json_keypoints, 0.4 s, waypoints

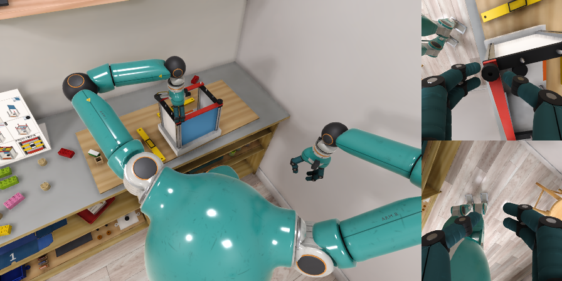R 298 -242 265, 3 1 -100, -6 -100 -1, 31, tips 0 -25 145, 12 23 147, -12 23 147. L 376 290 273, -1 -1 -100, 82 58 -1, 30, tips 0 24 145, 12 -23 146, -12 -23 147. Base. Camera -240 -3 1001, 59 13 -79, 32 -94 8
{"right": {"points": [294.5, -243.1, 384.5, 299.2, -216.4, 264.8, 296.1, -267.1, 264.2], "thumb": [0.0, -24.5, 145.2], "index": [11.5, 23.4, 146.6], "middle": [-11.5, 23.4, 146.6]}, "left": {"points": [376.8, 291.4, 393.0, 395.9, 304.9, 272.7, 355.3, 276.0, 273.3], "thumb": [0.0, 24.0, 145.1], "index": [11.5, -22.9, 146.3], "middle": [-11.5, -23.1, 146.6]}, "base": [0.0, 0.0, 0.000]}

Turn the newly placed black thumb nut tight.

{"right": {"points": [294.5, -243.2, 384.6, 299.2, -216.6, 264.9, 296.1, -267.0, 264.3], "thumb": [0.0, -23.8, 145.2], "index": [11.5, 22.8, 146.3], "middle": [-11.5, 22.9, 145.9]}, "left": {"points": [374.1, 291.8, 387.6, 373.4, 315.8, 267.4, 373.6, 265.9, 267.8], "thumb": [0.0, 24.1, 145.0], "index": [11.5, -22.4, 146.2], "middle": [-11.5, -23.0, 146.8]}}
